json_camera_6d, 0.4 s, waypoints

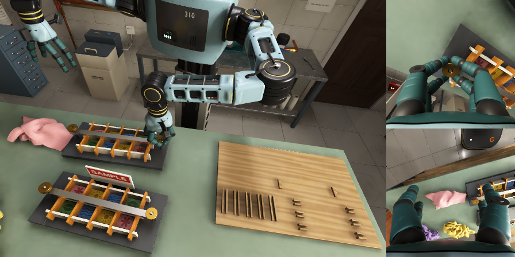R -484 -235 698, -7 66 75, 92 33 -20, 112, tips 19 -66 131, 19 66 131, -19 66 131, -19 -66 131. L -116 37 706, -7 67 74, -91 25 -32, 1, tips 19 8 130, 19 -10 130, -19 -10 130, -19 10 130. Base. Camera 1500, 7 -66 -75
{"right": {"position": [-0.484, -0.235, 0.698], "rotation": [0.375, -0.679, 0.631, 0.924, 0.326, -0.198], "gripper": 0.112, "thumb": [0.019, -0.066, 0.131], "index": [0.019, 0.066, 0.131], "middle": [-0.019, 0.066, 0.131], "ring": [-0.019, -0.066, 0.131]}, "left": {"position": [-0.116, 0.037, 0.706], "rotation": [0.398, 0.700, -0.593, -0.915, 0.253, -0.315], "gripper": 0.001, "thumb": [0.019, 0.008, 0.130], "index": [0.019, -0.010, 0.130], "middle": [-0.019, -0.010, 0.130], "ring": [-0.019, 0.010, 0.130]}, "base": [0.000, 0.000, 0.000]}

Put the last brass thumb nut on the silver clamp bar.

{"right": {"position": [-0.481, -0.227, 0.696], "rotation": [0.172, -0.734, 0.657, 0.983, 0.175, -0.061], "gripper": 0.092, "thumb": [0.019, -0.053, 0.131], "index": [0.019, 0.054, 0.131], "middle": [-0.019, 0.054, 0.131], "ring": [-0.019, -0.054, 0.131]}, "left": {"position": [-0.116, 0.037, 0.706], "rotation": [0.427, 0.692, -0.582, -0.902, 0.276, -0.332], "gripper": 0.000, "thumb": [0.018, 0.011, 0.130], "index": [0.019, -0.011, 0.129], "middle": [-0.019, -0.011, 0.129], "ring": [-0.019, 0.010, 0.129]}, "base": [0.000, 0.000, 0.000]}
